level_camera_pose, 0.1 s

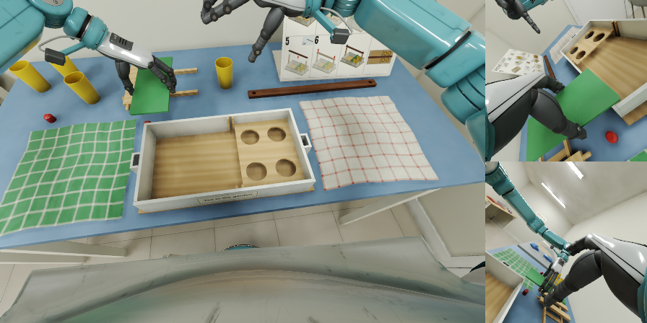R -19 211 384, -70 71 -9, -70 -71 -9, 96, tips 15 -12 123, 21 106 124, 4 106 125. L -243 357 410, 1 100 0, -99 1 -13, 90, tips 15 4 124, 21 -101 125, 4 -100 125. Base. Camera 489, 0 88 47, 100 0 0
R495553346430571491430429491096t500500500i500500500m500500500 L439589353501600500401501487090t500500500i500500500m500500500 B500500500

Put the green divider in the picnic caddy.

R495553346430571491430430491095t500507501i500494501m500493500 L441589351505600500401505487075t501477502i499515503m500507500
